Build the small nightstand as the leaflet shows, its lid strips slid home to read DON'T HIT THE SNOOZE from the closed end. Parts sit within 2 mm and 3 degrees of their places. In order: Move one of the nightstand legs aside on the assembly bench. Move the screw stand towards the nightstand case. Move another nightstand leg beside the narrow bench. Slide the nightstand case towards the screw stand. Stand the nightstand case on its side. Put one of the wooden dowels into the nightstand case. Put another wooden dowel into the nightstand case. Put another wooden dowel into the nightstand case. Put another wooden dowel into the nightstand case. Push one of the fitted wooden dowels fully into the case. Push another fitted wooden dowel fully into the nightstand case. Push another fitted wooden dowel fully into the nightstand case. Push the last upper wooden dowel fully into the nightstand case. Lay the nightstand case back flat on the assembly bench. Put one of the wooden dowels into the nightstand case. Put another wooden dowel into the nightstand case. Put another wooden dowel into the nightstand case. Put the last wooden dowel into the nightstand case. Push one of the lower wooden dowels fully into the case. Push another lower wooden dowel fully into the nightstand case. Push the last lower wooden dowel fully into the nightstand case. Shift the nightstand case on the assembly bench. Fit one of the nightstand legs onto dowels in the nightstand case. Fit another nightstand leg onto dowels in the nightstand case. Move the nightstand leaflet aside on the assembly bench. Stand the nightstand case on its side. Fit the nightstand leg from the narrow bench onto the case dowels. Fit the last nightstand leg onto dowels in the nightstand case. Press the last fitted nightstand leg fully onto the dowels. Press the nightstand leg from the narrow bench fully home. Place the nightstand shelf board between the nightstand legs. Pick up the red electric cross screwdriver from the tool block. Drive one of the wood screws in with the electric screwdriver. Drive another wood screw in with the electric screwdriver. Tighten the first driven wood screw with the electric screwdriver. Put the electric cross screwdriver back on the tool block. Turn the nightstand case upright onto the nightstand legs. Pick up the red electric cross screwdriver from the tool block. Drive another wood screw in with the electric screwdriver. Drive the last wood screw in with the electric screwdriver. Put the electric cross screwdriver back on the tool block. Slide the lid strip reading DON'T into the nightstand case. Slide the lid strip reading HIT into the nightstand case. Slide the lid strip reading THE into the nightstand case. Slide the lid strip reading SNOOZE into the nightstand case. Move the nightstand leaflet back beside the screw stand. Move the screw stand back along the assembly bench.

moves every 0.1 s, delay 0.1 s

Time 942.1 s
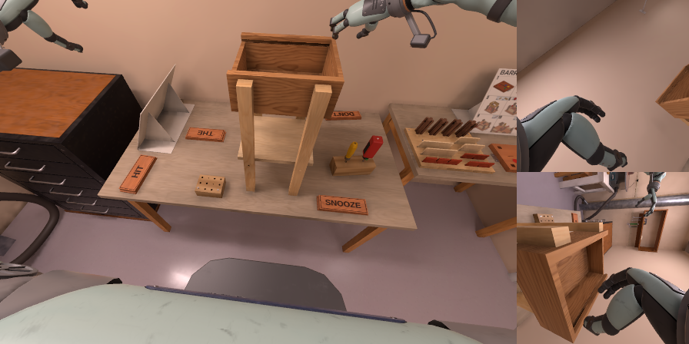C556 R553554386508571570401499512041t513512604i518566605m503566605e605525289 L413541361526571566474571434063t513499604i518422605m503423605e373576269 E506556

hold
hold
B501498497
B502491489
B504481478
B506470467
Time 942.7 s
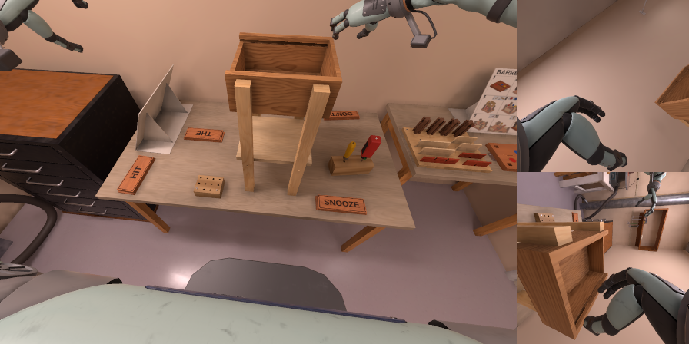C556 R553554386508571570401500512041t513512604i518566605m503566605e606525289 L413541361527571566474571434063t513499604i518422605m503423605e374576269 E506556

B508461456
B510453447
R507500499500500500500 B511446439
B511441433
B511437428
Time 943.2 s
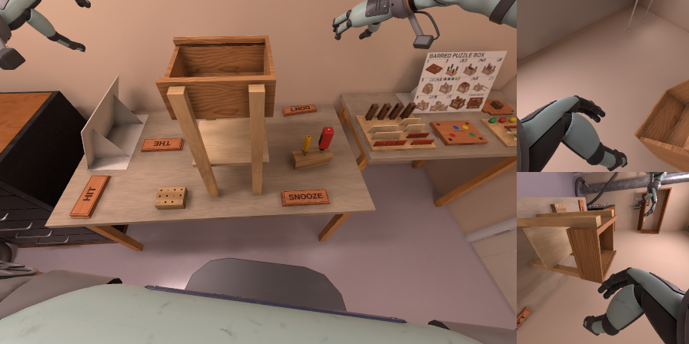C556 R555555386508571570401500512041t513512604i518566605m503566605e606525288 L415541361526571566474571434063t513499604i518422605m503423605e373575269 E506556

B511435426
B511434426
B511435427
B511438430
B511443435
